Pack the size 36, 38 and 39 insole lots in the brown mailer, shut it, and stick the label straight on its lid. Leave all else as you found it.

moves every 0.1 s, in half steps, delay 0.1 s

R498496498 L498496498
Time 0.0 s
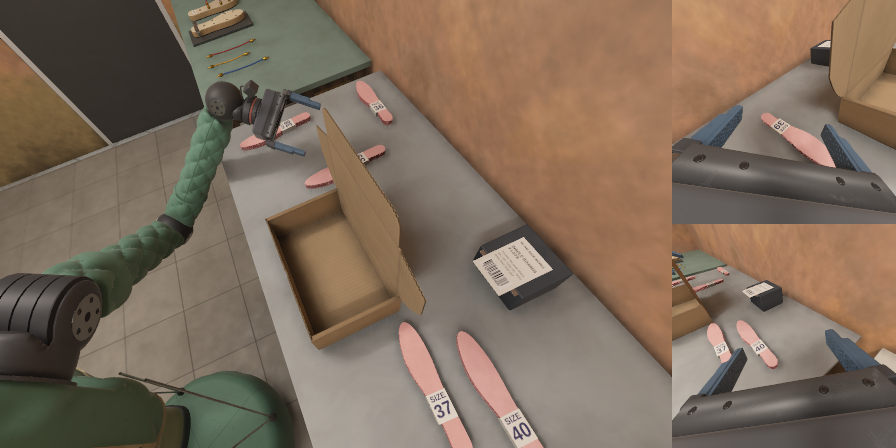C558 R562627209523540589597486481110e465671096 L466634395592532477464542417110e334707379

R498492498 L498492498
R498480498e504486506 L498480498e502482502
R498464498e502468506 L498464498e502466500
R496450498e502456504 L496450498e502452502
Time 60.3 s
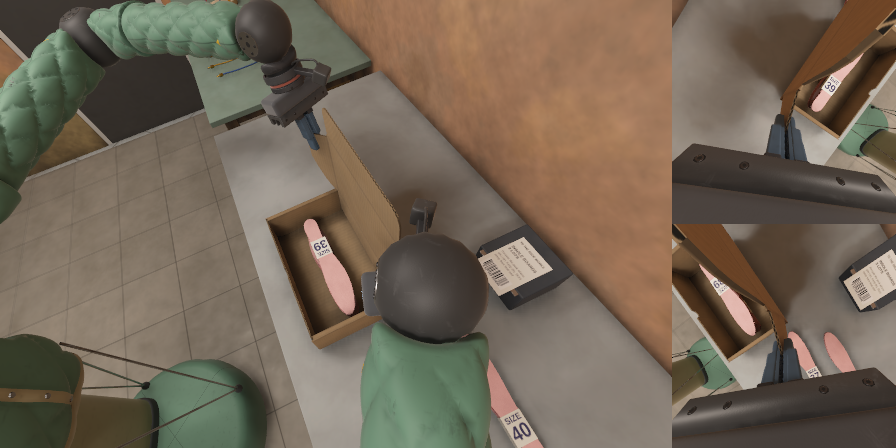C558 R506618285500595531600500499002e473580146 L472618364523595479432500426002e346580429

R486496501500538500500 L491496485500460500500
R484496503500540500500e501486510 L491496485500462500500
R484496503500540502500e503482518 L493496485500462500500
R484496503500538502500 L493496483500462502500
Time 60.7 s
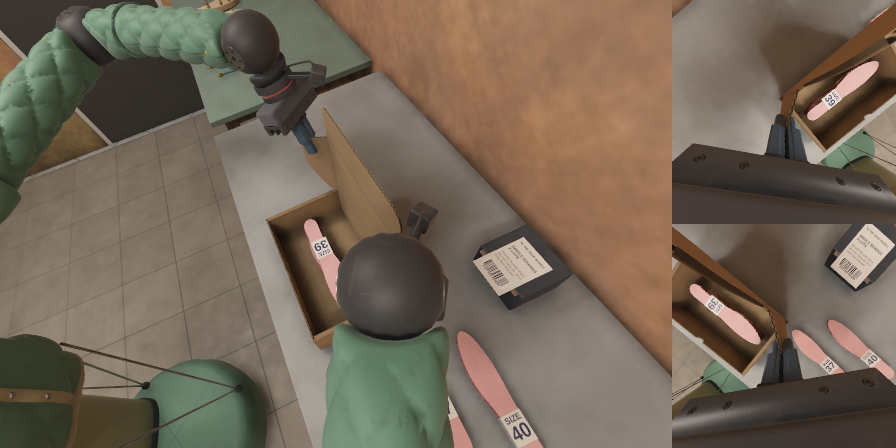C558 R504618286509595530596500471002e473577146 L471618362528595487456500410002e344579429

R486496503498538500500 L495496484500462500500
R488496505500538500500 L495496484500462500500
R487496507500538500500 L495496484500462500500
R487496507500538502500 L497498482500462500500
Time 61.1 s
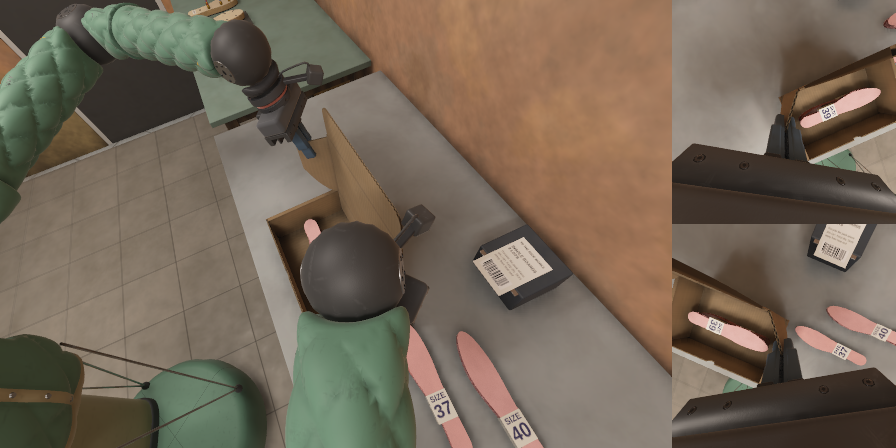C558 R501618287517595526584500445002e473573147 L470618359531595495483500402002e346578428

R487496507500540500500 L499496482500460500500e531490492
R487496507500538500500 L499496482500462500500e533488491
R489496509500538500500 L499496484500462500500
R489496509500538500500 L499496484500462500500
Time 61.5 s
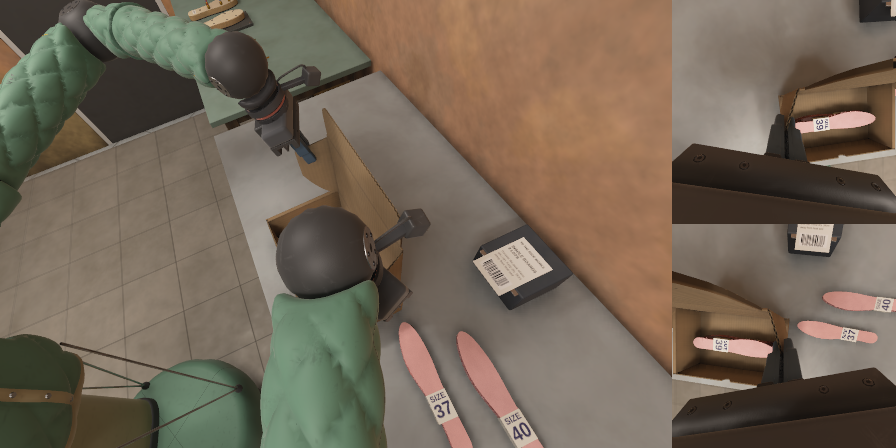C558 R499618289524595521565500424002e473570152 L470618356531595504511500401002e350576427

R487496509500538498500 L499498482500462498500
R486498505502534494500 L495500482502466494500
R480502500507528487500 L487504481505472486500
R472506496512518481500e500498500 L479508480508482479500
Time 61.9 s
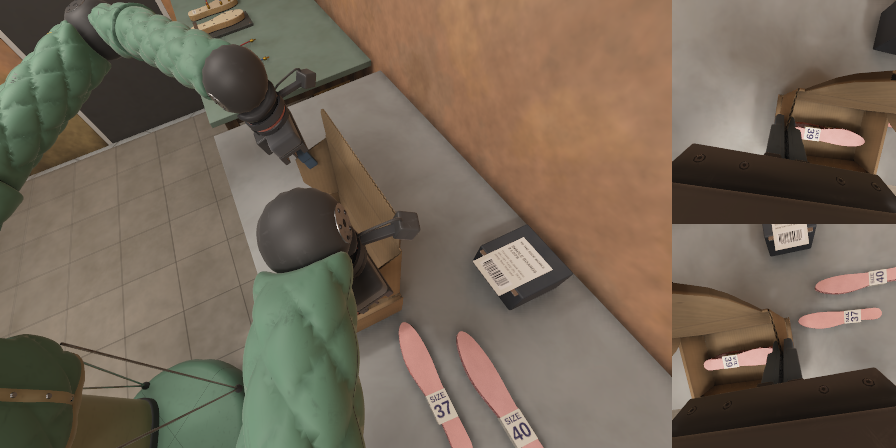C558 R497618291531594514542500409002e474567157 L470618353531594513537500407002e355575426

R469512490512510473500 L471514482510490473500
R465516485515504467500 L467518483513496467500
R465520485515500467500 L465522483515498465500
R467522485515500467500 L467524485515500467500
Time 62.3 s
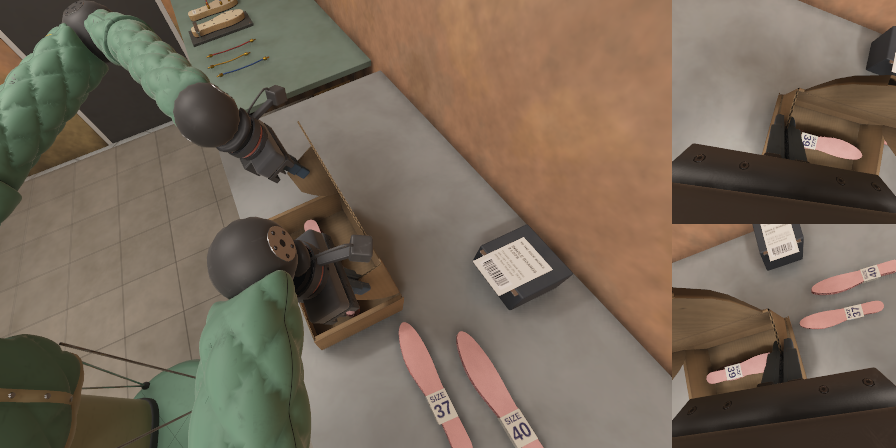C558 R491621289549585519534502406002e473567153 L465621350547585523546498411002e351577427

R471524486515502467500 L471526486515500467500e479520506
R475524488512500469500 L475526486514500471500e488518505
R479518490510500477500e502518502 L479520488510500477500
R487510493505500486524e504514502 L485512493505500486500
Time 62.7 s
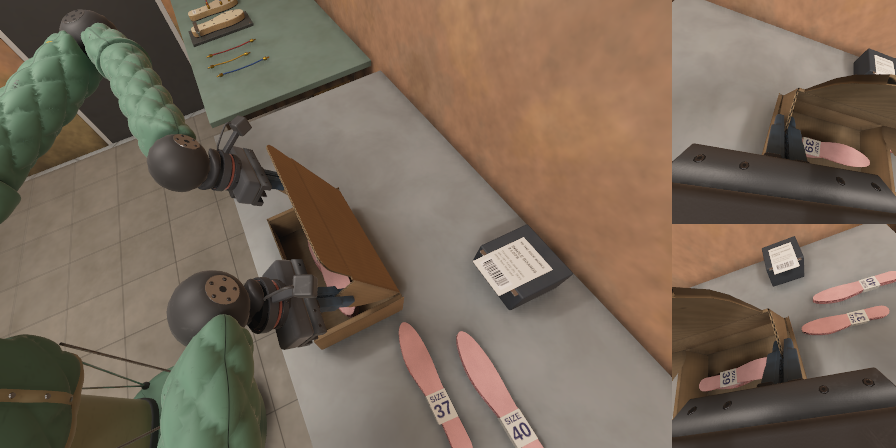C558 R485627287568568527534503406002e473572150 L459626347566568531545497411002e345582429

R492502497502500494500e504510502 L492504495502500494500
R496500498
hold
L498498498
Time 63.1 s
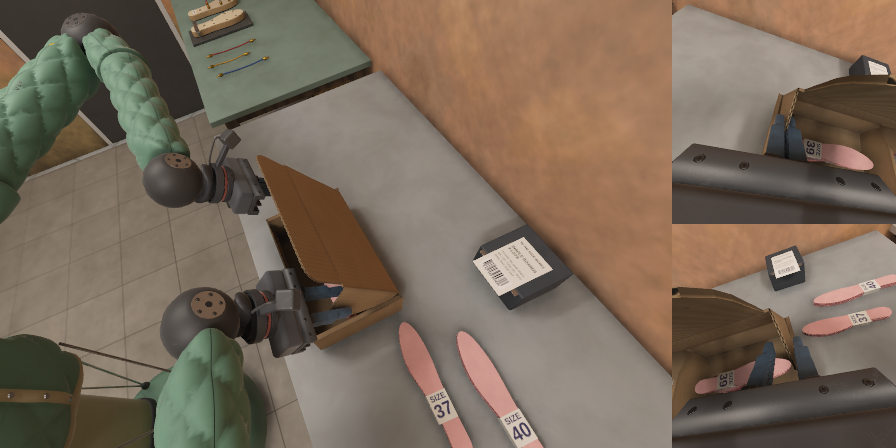C558 R484629286572563529534504406026e473573150 L458628347571563533545496411002e345583429

hold
hold
R496494498498494498540
R496488498498488496540
R494482496497480492540
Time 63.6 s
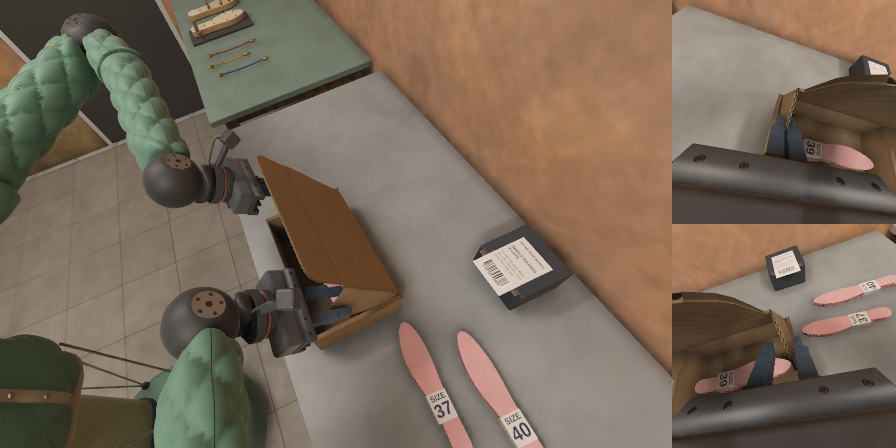C558 R484628286572563530536503407032e473572149 L458628347571563533545496411002e344583429

R494478496495472488536
R494476494495466488500e487486457
R495474492495464486500e484484451 Le504508500
R495476488495462486500e480486446
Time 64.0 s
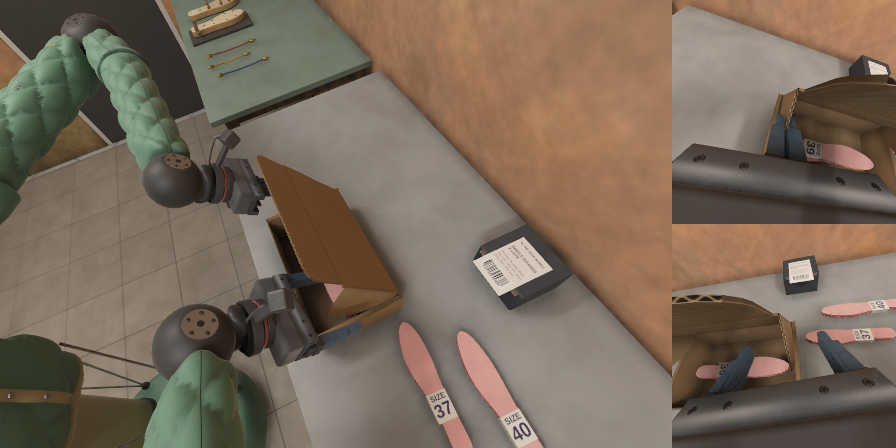C558 R483624286569558543555496417090e470568139 L458628347571563533545496411002e344583429

R495480488493462485500e480490446
R499478486495464486500e480492446
R499482484495464486500e478492446
R499486484495462486500e476490448
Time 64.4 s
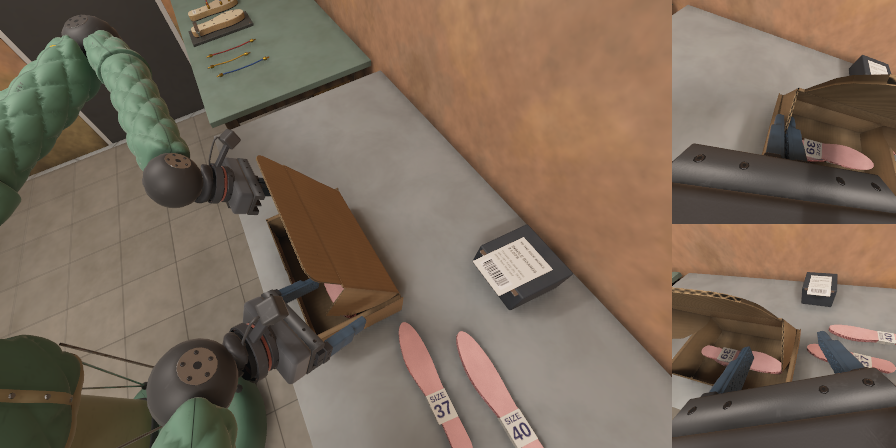C558 R482620283562553558574486434090e466565128 L458628347571563533545496411002e344584429

R499486486493462485500
R501488486493464485500
R501490486495464486500
R501494486495464486500e478470468
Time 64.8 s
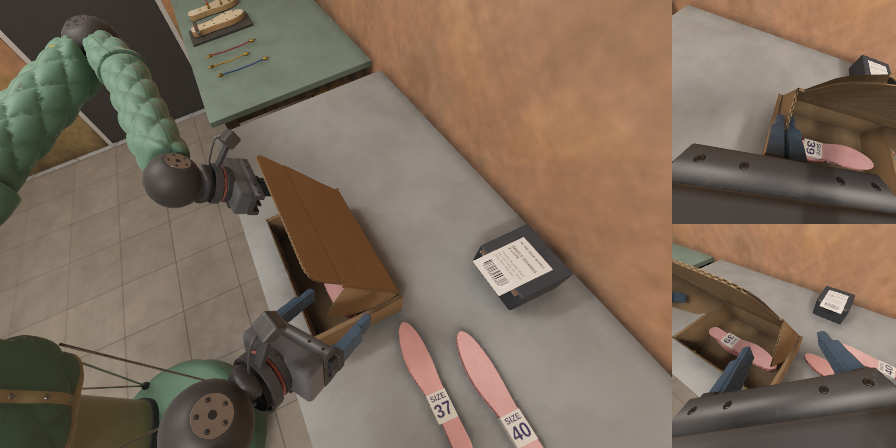C558 R483618281550550571587474457090e460562118 L457628347571563533545496411002e344584429

R503494486493462485500e479460482
R503496490493464485500e482452495
R503502492493464485500
R504506494493464485500
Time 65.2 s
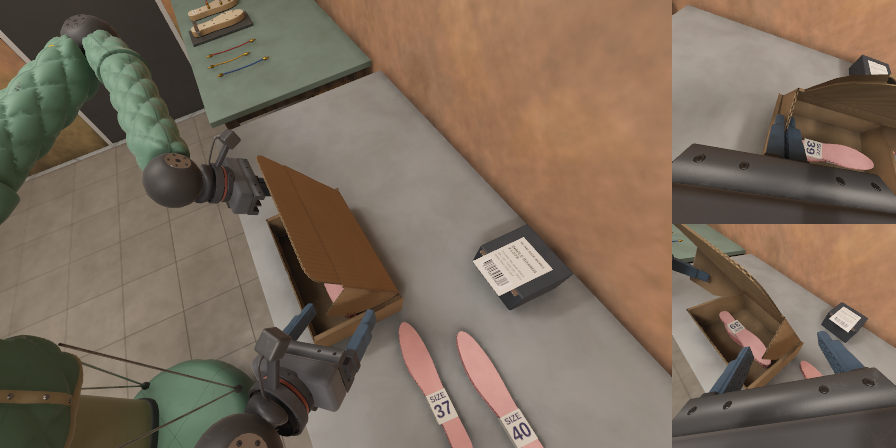C558 R483618279535549580591463483090e456552114 L457628347571563533545496411002e344584429

R504506498491464485500
R502508500491464485500
R500508504493464485500
R502510506493464485500
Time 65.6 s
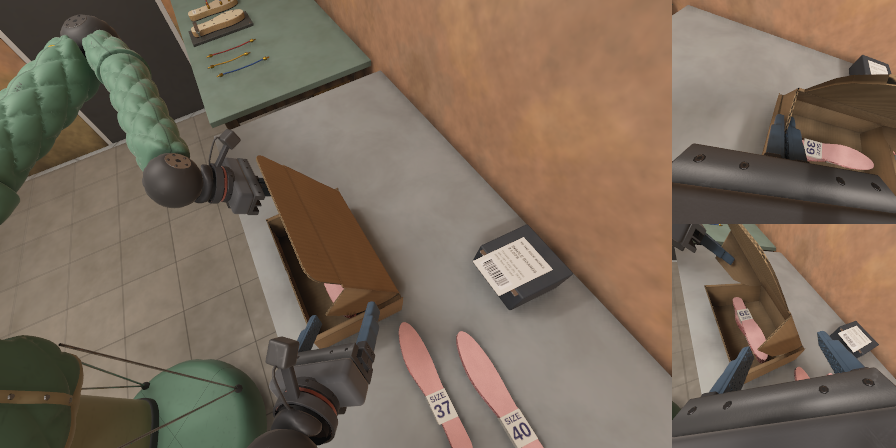C558 R484619279520550584589454506090e453539119 L457628347571563533545497411002e344584429

R499512510493466485500
R497516518493472489500
R496520526495478492500e517482570
R497520534e526510554
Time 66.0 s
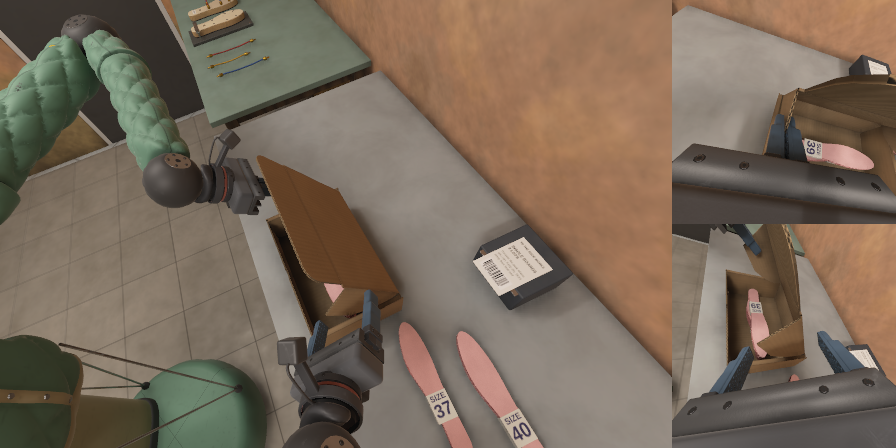C558 R485623282505553585580447529090e451523133 L457628347571563533545497411002e344584429

R497522534500496498500e531526545
R498518528e527526536
R498510520e520520528
R499504508500500500500e513512519
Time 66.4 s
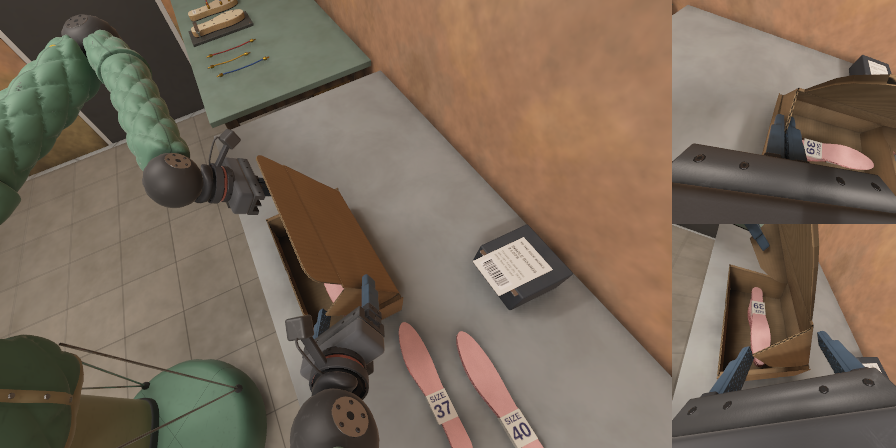C558 R484627289501554584577445534090e456526141 L458628347570563533545496411002e344584429

R498500500e509510513
hold
R498496498500500500476
R498496498
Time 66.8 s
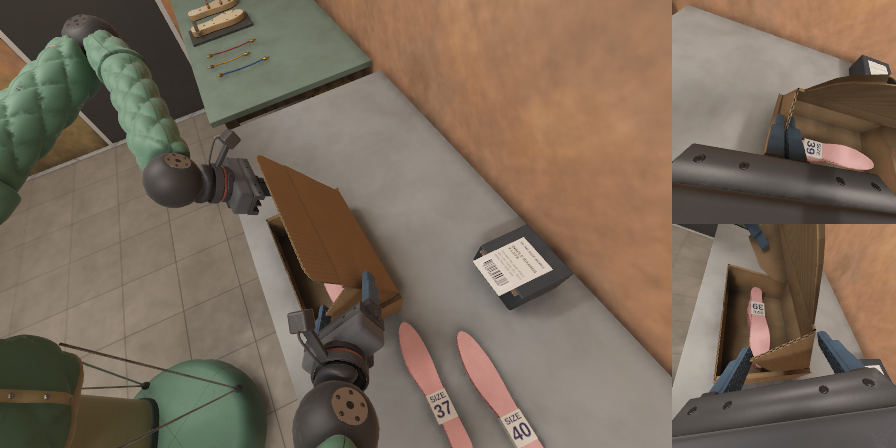C558 R485628290501554584577445534090e457527142 L457628347571563533545496411002e344584429

hold
hold
hold
hold
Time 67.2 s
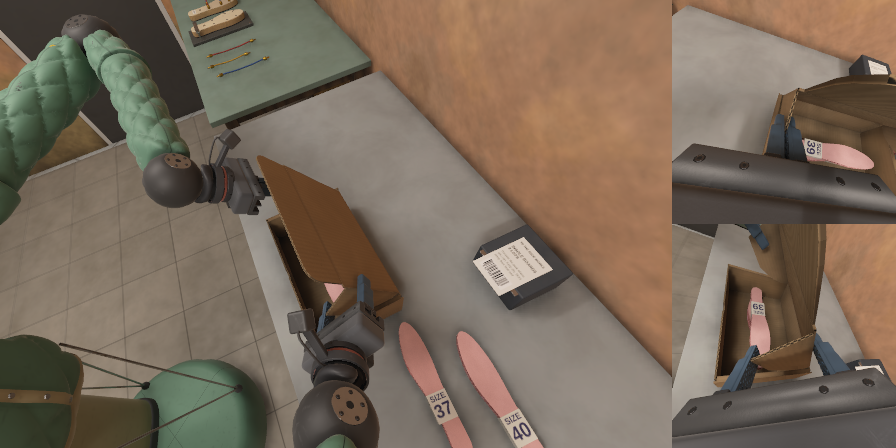C558 R485628290501554584577446534070e457527142 L458628347570563533545497411002e344584429

R498498498500500500495 L498498498500500500524
hold
hold
hold
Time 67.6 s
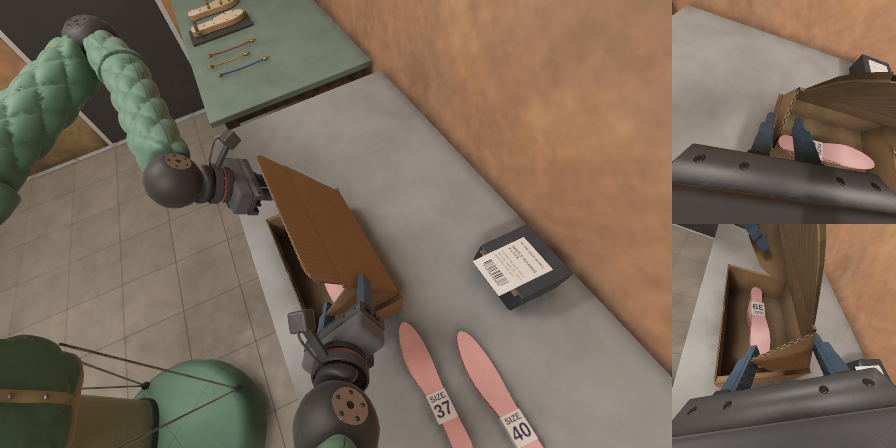C558 R485628290501554584577446534070e457527142 L457628347570563533545497411026e344584429

L498490498500502500524
L494480498500508502500
L488466497502516504500
L480448498504526504500
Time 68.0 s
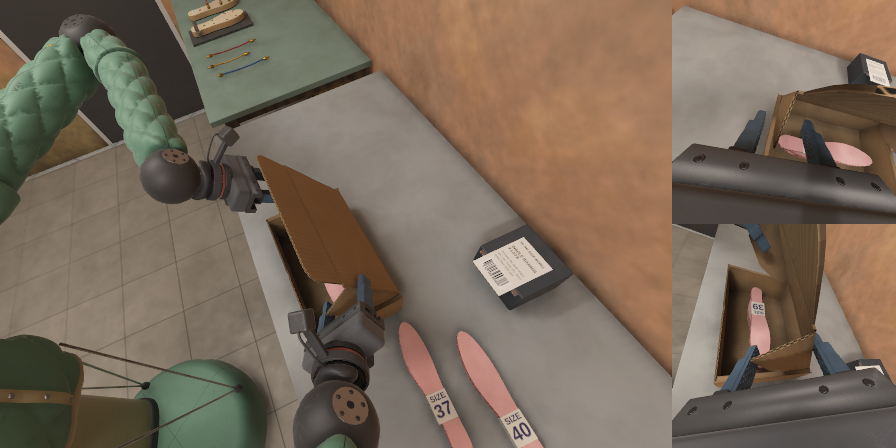C558 R485628290501554584577446534070e456527142 L457625347571564529540498408050e340583430

L476434504506534506500
L471432510508538507500
L473434514508538507500
L473436518508538507500
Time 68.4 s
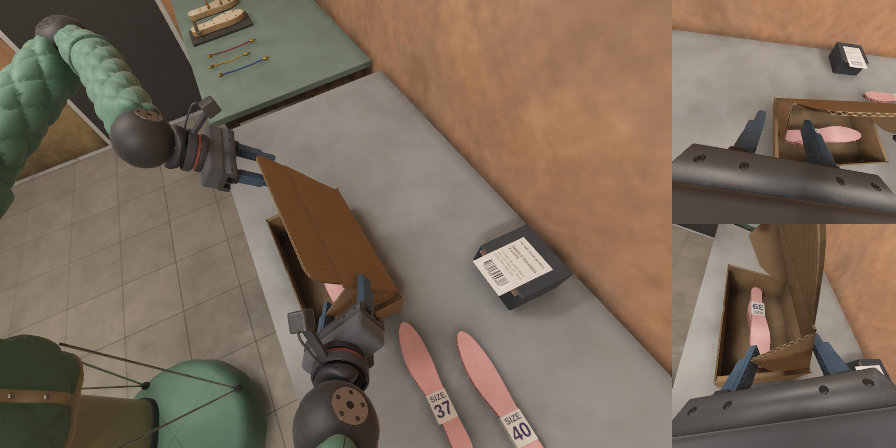C558 R484628290501554584577446534070e457527142 L451612349574566514515504401050e324583432

L478436518507538509500
L483438517507540509500
L491440511507538509500
L502438506508538507500
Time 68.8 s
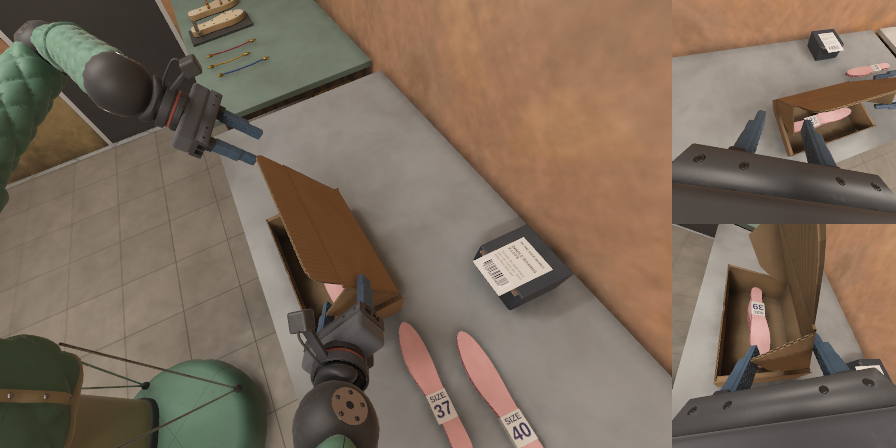C558 R484628290501554584577446534070e457527142 L448600353571570497487509401050e312584432

L514440495507538509500
L527444484507538509500e544472499
L538450473507538509500
L545458461507538511500
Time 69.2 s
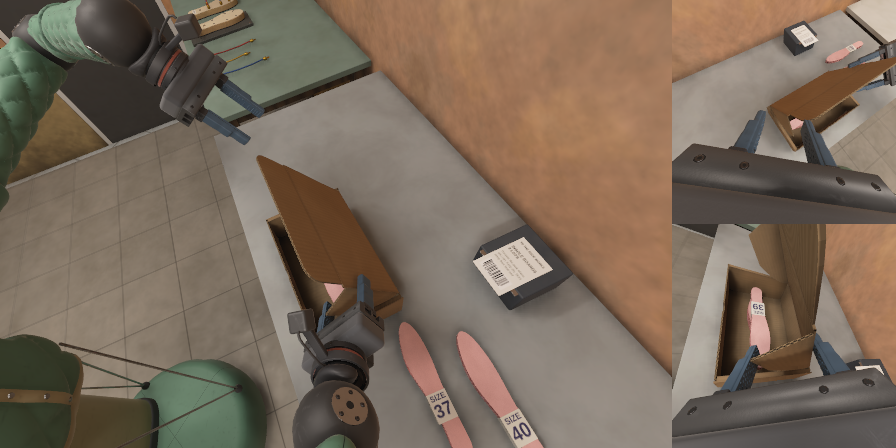C558 R484628290501554584577446534070e456527142 L453589350564575482460512409050e319579431

L550470450505538510500
L555482438503538510500
L556496428503538510500
L554510422503538510500e610470477
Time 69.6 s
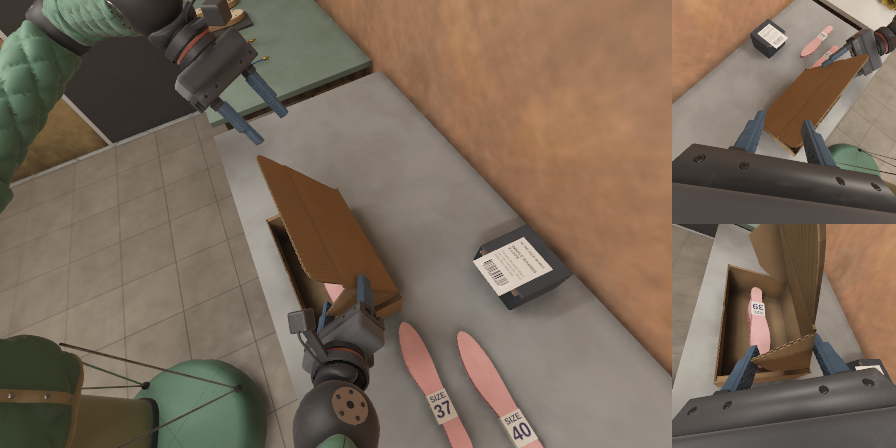C558 R485628290501554584577446534070e456527142 L465585338550581468435510424050e339571429

L548520420503536510500e609476472
L544530419503538510500e607484470
L536538431503536510500
L526542444503534508500
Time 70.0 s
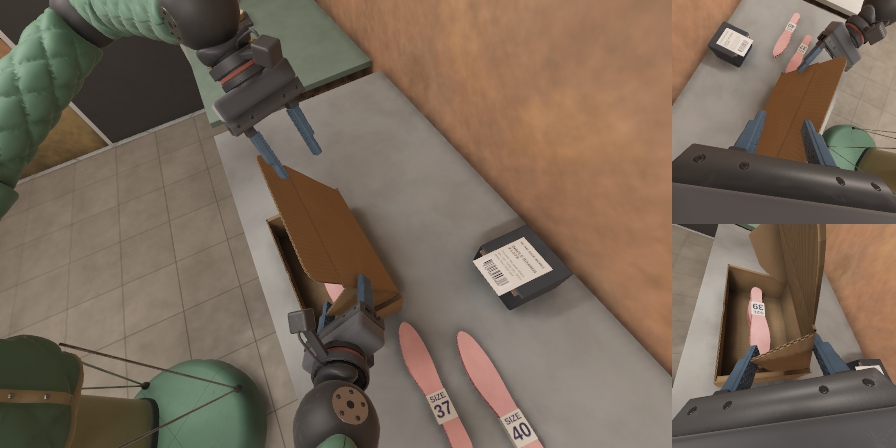C558 R485628290501554584577446534070e456527142 L474590324535584460419506442050e355568425

L515540459502530506500
L506528474502522504500
L501514488502512502500
L498504494
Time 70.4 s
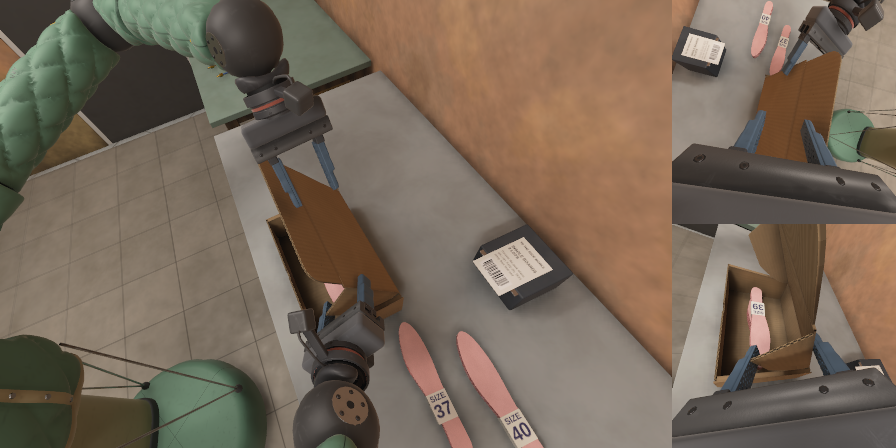C558 R485628290501554584577446534070e456527142 L477598317523587456409503459050e367569421

hold
hold
hold
L494500496
L491504493
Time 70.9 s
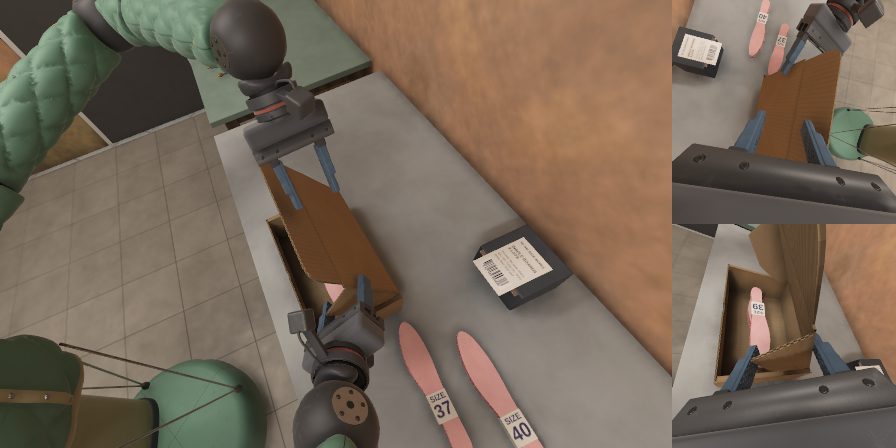C558 R485628290501554584577446534070e457527142 L477599317523587455409503460050e368569421

L483508489
L475514486
L471518486
L473524488
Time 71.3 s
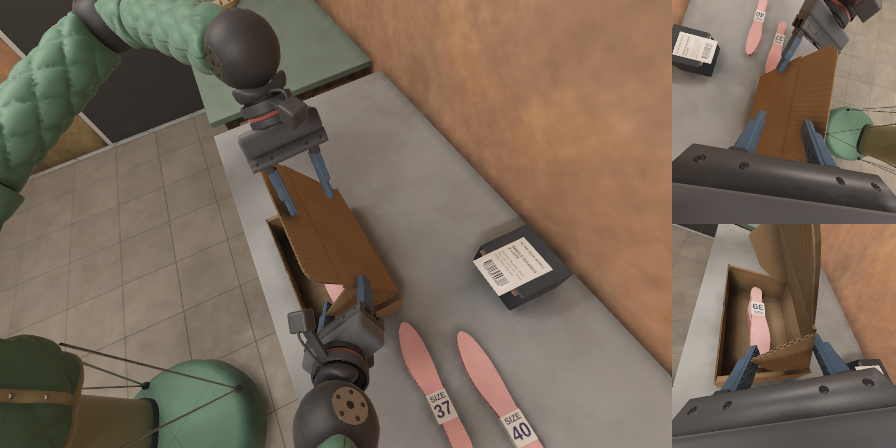C558 R485628290501554584577445534070e457527142 L474601315523587455409503460050e367570421

L477530488e498508502
L481536490
L487540493
L494540498
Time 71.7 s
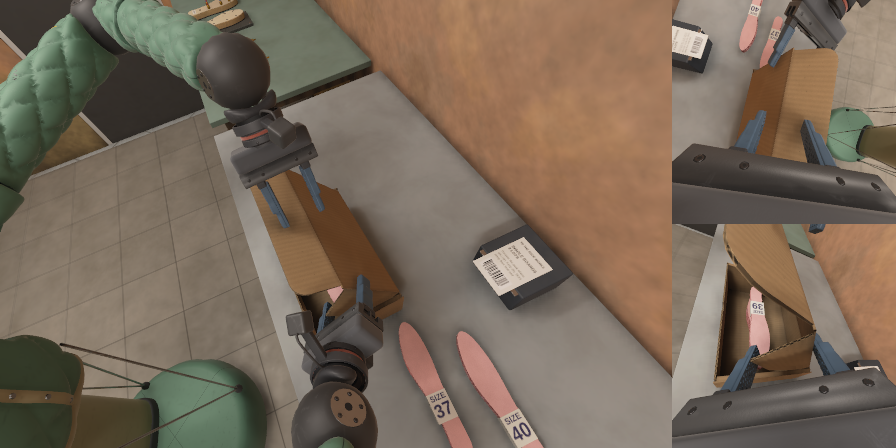C558 R484628290502553585576444534070e457529141 L470607313523586455409503459050e364571422

L502542500
L510542505
R498494498 L514538505502500500500
L512534505
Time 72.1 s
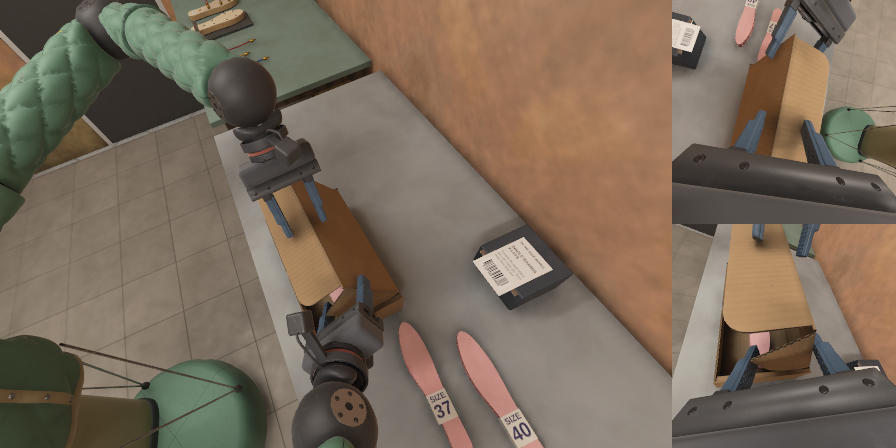C558 R485628290502553585576444534070e457529141 L471614314523586455409503459050e364575423

L508526505
R496496498500500500520 L506516502
hold
L502504498
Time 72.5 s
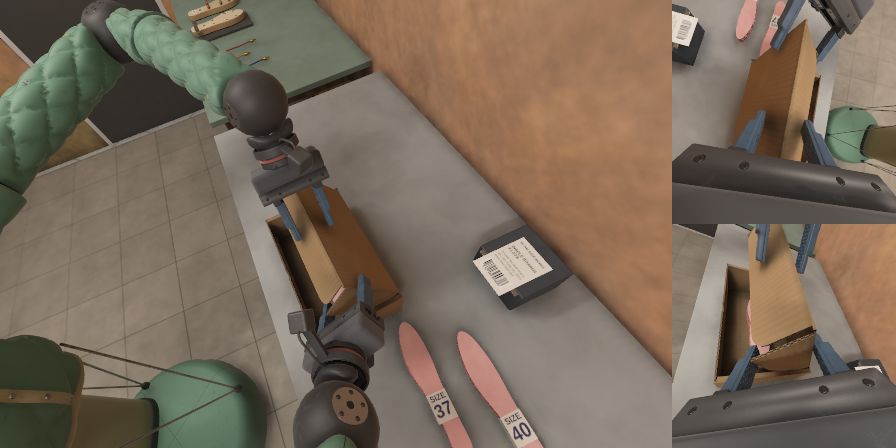C558 R485628290501554584576445534070e457528142 L473619315522586455409502459051e365577423

hold
L500502498
hold
hold
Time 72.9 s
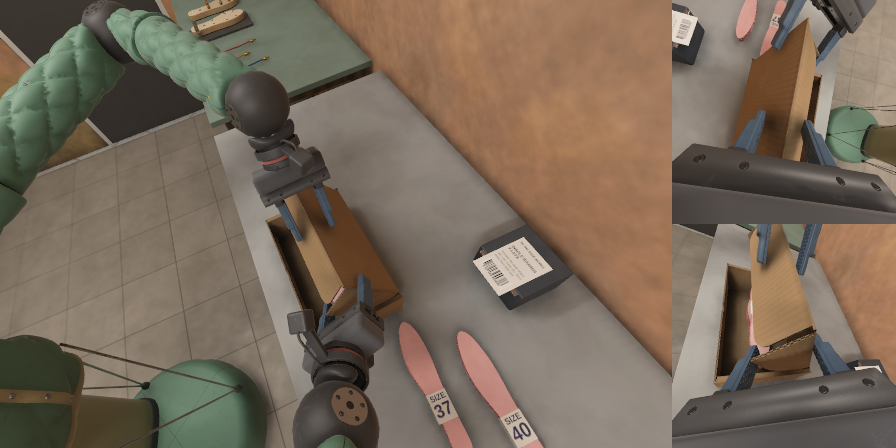C558 R484628290501554584576445534080e457528142 L473619315522587455409502459051e365577423

hold
hold
hold
hold
R499492488
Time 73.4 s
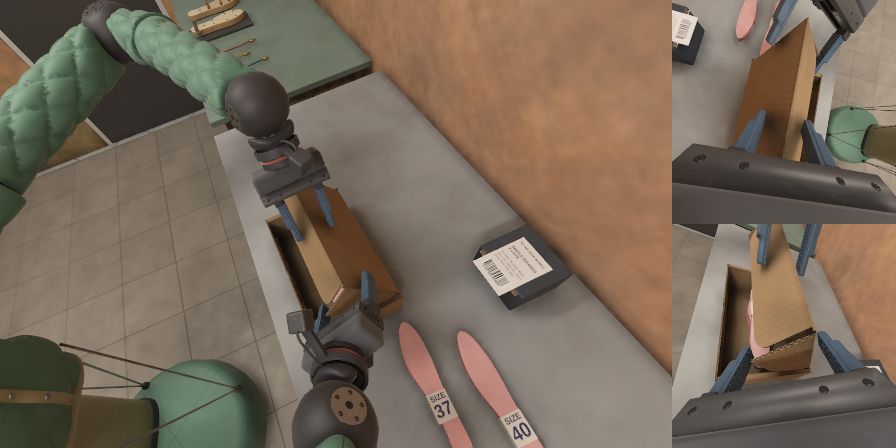C558 R484628290501554584576445534090e457527142 L473619315522587455409502459051e365577423

R500484476
R505472458500502498500 L496504496502500494500
R516468447500502494500 L491510493505500488500
R541470443503502488500 L481522490510500479500e486500505
